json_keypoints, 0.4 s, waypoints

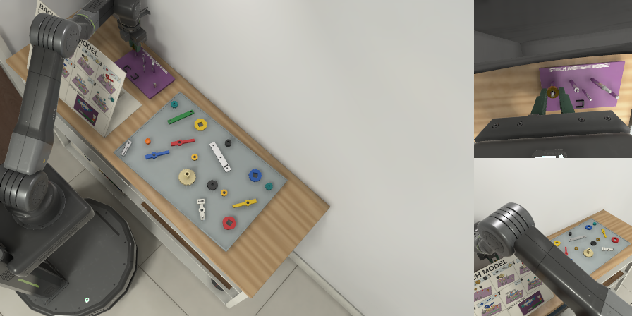R 700 251 926, 0 0 -100, -3 -100 0, 23. Base. Camera 96 -619 2376, 35 18 -92, 67 -73 11
{"arm": {"points": [699.2, 251.4, 1045.6, 700.3, 272.7, 925.6, 698.9, 229.9, 925.6]}, "base": [0.0, 0.0, 0.000]}

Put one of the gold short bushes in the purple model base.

{"arm": {"points": [699.6, 251.4, 1037.4, 699.8, 261.3, 917.3, 699.2, 240.9, 917.4]}, "base": [0.2, 0.0, 0.000]}
